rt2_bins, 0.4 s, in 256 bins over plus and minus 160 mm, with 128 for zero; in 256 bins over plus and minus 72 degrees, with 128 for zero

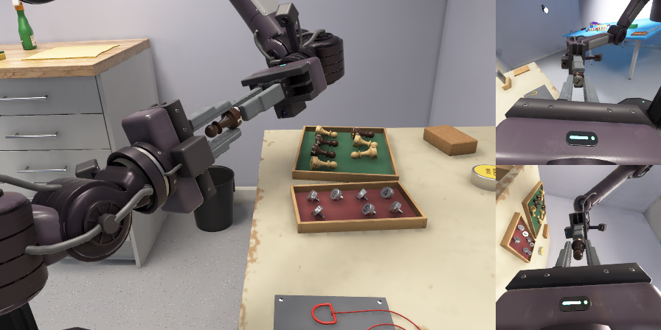R 445 285 191, -20 97 11, -23 -15 96, 26. L 441 316 196, 12 -98 -14, -96 -8 -28, 19. Camera 803 -10 350, -67 61 -43, 69 72 -5

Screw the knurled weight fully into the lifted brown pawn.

0 128 128 128 128 128 128 255 128 128 128 128 128 128 177
